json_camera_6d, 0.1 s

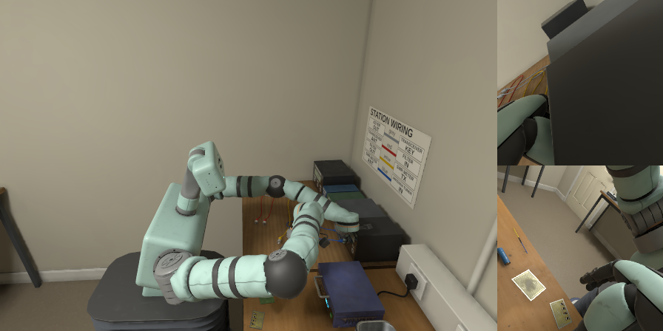R 111 336 817, 10 96 27, -93 19 -31, 81, tips 13 -10 103, 18 89 104, 3 90 105. L 395 310 1144, 23 87 43, 13 42 -90, 8, tips 12 -29 104, 21 -49 106, 5 -50 105. Base. Camera 822, -4 -91 -42
{"right": {"position": [0.111, 0.336, 0.817], "rotation": [0.348, 0.217, -0.912, -0.932, 0.185, -0.311], "gripper": 0.081, "thumb": [0.013, -0.010, 0.103], "index": [0.018, 0.089, 0.104], "middle": [0.003, 0.090, 0.105]}, "left": {"position": [0.395, 0.310, 1.144], "rotation": [0.964, -0.265, 0.012, 0.125, 0.415, -0.901], "gripper": 0.008, "thumb": [0.012, -0.029, 0.104], "index": [0.021, -0.049, 0.106], "middle": [0.005, -0.050, 0.105]}, "base": [0.000, 0.000, 0.000]}

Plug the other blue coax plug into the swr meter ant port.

{"right": {"position": [0.112, 0.337, 0.817], "rotation": [0.348, 0.217, -0.912, -0.932, 0.183, -0.312], "gripper": 0.081, "thumb": [0.013, -0.010, 0.103], "index": [0.018, 0.089, 0.104], "middle": [0.003, 0.090, 0.105]}, "left": {"position": [0.395, 0.309, 1.145], "rotation": [0.962, -0.272, 0.009, 0.126, 0.417, -0.900], "gripper": 0.000, "thumb": [0.025, -0.058, 0.090], "index": [0.018, -0.036, 0.101], "middle": [0.004, -0.037, 0.099]}, "base": [0.000, 0.000, 0.000]}
